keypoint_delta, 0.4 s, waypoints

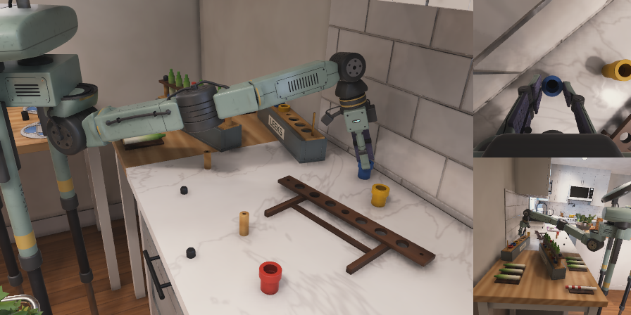R 336 456 936, 30 95 -7, -25 1 -97, 38. Base. Camera 512, 0 44 90, 100 -1 0

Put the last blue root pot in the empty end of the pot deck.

R500500500498500494502500506 B500500500
